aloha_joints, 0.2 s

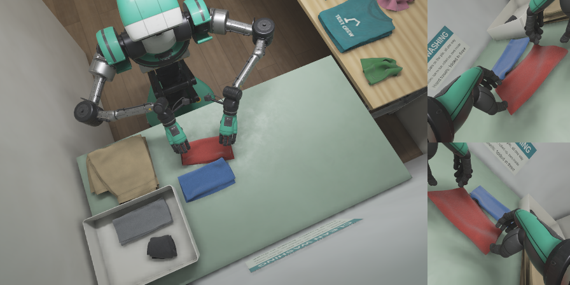R joints 93 43 -73 118 44 -83 66, 565 -72 85, 14 1 -99, 99 9 14, 43, tips 15 18 124, 21 76 126, 4 76 126, -13 77 122, -27 79 109. L joints 113 53 -95 107 73 -49 31, 607 109 84, 12 -7 -99, -85 51 -14, 43, tips 15 -18 125, 21 -76 126, 4 -76 126, -13 -77 122, -28 -79 109. Torso joints 136. Base. Camera 934 -54 1206, -27 9 -96, 39 92 -2
[1.975, 0.927, -1.656, 1.869, 1.281, -0.851, 0.535, 0.45, 0.015, -0.018, 0.125, 0.021, -0.076, 0.126, 0.004, -0.076, 0.126, -0.013, -0.077, 0.122, -0.028, -0.079, 0.109, 1.628, 0.751, -1.270, 2.067, 0.774, -1.456, 1.155, 0.45, 0.015, 0.018, 0.124, 0.021, 0.076, 0.126, 0.004, 0.076, 0.126, -0.013, 0.077, 0.122, -0.027, 0.079, 0.109, 0.136, 0.000, 0.000, 0.000]

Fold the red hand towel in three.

[1.965, 0.987, -1.655, 1.953, 1.231, -0.830, 0.581, 0.51, 0.015, -0.015, 0.125, 0.021, -0.079, 0.125, 0.004, -0.079, 0.126, -0.013, -0.080, 0.122, -0.028, -0.082, 0.109, 1.635, 0.769, -1.298, 2.136, 0.745, -1.471, 1.213, 0.52, 0.015, 0.015, 0.124, 0.021, 0.079, 0.126, 0.004, 0.079, 0.125, -0.013, 0.080, 0.122, -0.027, 0.082, 0.109, 0.135, 0.000, 0.000, 0.000]
